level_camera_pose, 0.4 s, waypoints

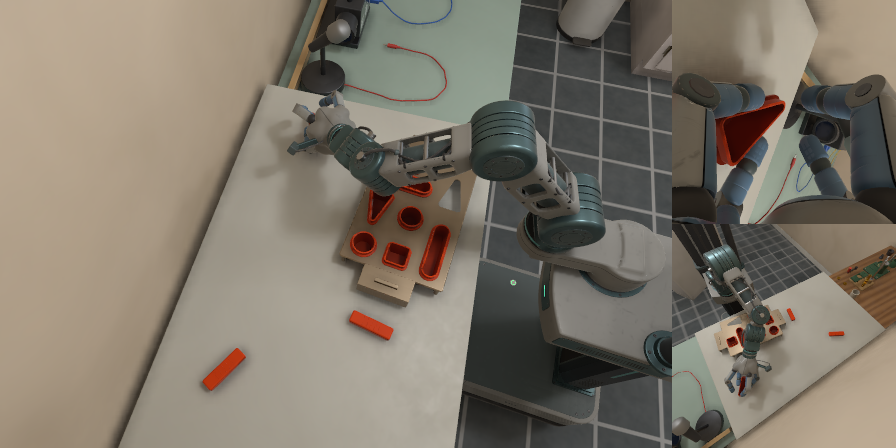R -35 897 697, -33 57 76, 49 -58 65, 51, tips 0 -36 157, 34 0 157, 0 34 157, -36 0 157. Base. Camera 961, 1 91 43, 100 -1 0
R491724424467557576549442565051t500500500i500500500m500500500r500500500 B500500500

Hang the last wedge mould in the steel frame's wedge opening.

R492724424467557575549442565052m500501500r502500499
